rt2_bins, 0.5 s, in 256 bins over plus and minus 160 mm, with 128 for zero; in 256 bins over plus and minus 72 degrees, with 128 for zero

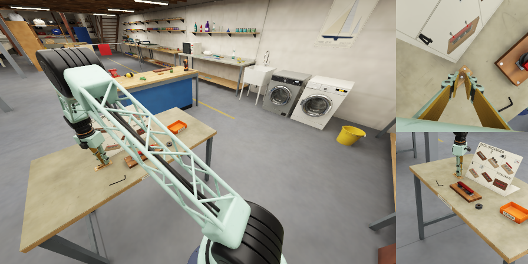R 941 232 41, -1 0 -100, -79 -61 0, 20. Base. Camera 45 152 769, 59 -53 -61, -67 -74 0

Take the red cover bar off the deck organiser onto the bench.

0 113 93 168 128 128 117 191 128 128 128
